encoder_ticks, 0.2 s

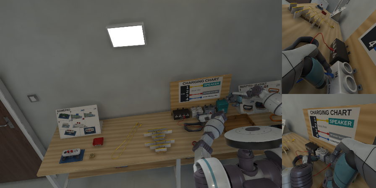R joints 99 56 -65 75 116 -58 -7, 852 -313 1035, -15 55 -82, 91 40 10, 12, tips 24 35 133, 26 81 136, 9 54 92. L joints 82 -13 -52 45 -26 -94 172, 966 -74 853, 87 10 -48, 23 -95 21, 0, tips 16 -46 152, 25 -71 155, 8 -56 79. Torso joints 433. Base. Camera -429 481 2186, 82 0 -57, -9 -99 -12
3170,2680,1313,2903,3371,1388,1971,12,24,35,133,26,81,136,9,54,92,2979,1905,1461,2562,1756,980,4010,0,16,-46,152,25,-71,155,8,-56,79,433,0,0,2048

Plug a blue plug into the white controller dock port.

3171,2678,1313,2899,3370,1387,1970,13,24,35,133,26,81,136,9,54,92,2985,1895,1477,2539,1748,996,4014,0,23,-64,146,28,-50,147,8,-56,79,433,0,0,2048
